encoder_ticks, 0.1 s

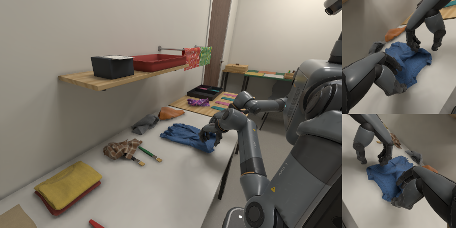R joints -8 53 -37 144 14 -63 41, 390 -125 851, 0 10 -100, 93 37 4, 39, tips 17 19 124, 26 75 124, 6 75 125, -15 75 121. L joints 11 36 -59 135 1 -77 53, 391 3 851, -1 -10 -99, -93 37 -3, 39, tips 17 -19 123, 26 -75 124, 6 -75 124, -15 -75 121. Torso joints 643. Base. Camera 232 672 1317, 47 -77 -43, -85 -53 2
1954,2653,1628,3684,2203,1326,2512,39,17,19,124,26,75,124,6,75,125,-15,75,121,2169,2460,1382,3583,2063,1172,2646,39,17,-19,123,26,-75,124,6,-75,124,-15,-75,121,643,0,0,2048

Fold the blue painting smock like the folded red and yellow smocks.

1950,2649,1623,3672,2195,1338,2509,39,17,20,124,26,74,124,6,74,124,-15,75,121,2164,2462,1380,3570,2058,1189,2645,39,17,-19,123,26,-75,124,6,-75,124,-15,-75,121,643,0,0,2048
